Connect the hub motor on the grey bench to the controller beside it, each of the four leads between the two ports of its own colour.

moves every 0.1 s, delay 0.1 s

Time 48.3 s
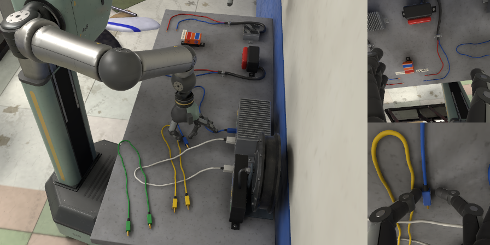C548 R503762469504599490594500534020t500480645i523603629m500518647r477603628e462653426 L547682568500600500465500406126t500576645i523426647m500426647r477426647e488604616

Rr500494505
hold
Rt500502500m500498500r500497503
R497501499t500505500m500495500r500499501
R496501497t500505500m500495500
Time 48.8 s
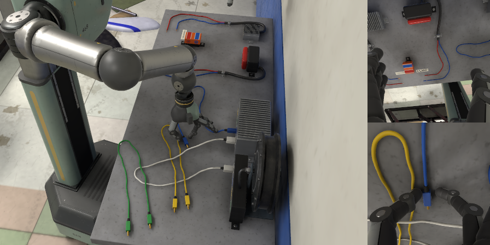C548 R502762469503599490594500534018t500481645i523603629m500517647r477603628e462653426 L547682568500600500465500406126t500576645i523426647m500426647r477426647e488604616

Rt500505500m500495500r500499501
Rt500505500m500495500
R498501499500501501500t500501500m500499500
Rt500517492i500498502m500475487r500497503
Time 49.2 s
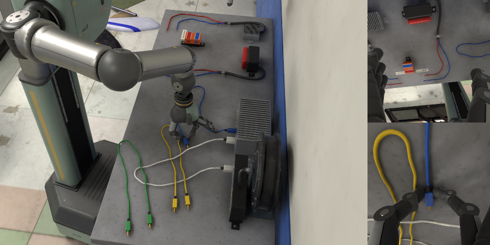C548 R502762469503599490594501534010t500485645i523603629m500513647r477604627e462653425 L547682568500600500465500406126t500576645i523426647m500426647r477426647e488604616

Rt500531481i500495504m500455468r500495504
Rt500540470i500492506m500447449r500494505
Rt500539471i500493505m500447450
Rt500538472i500494505r500493506
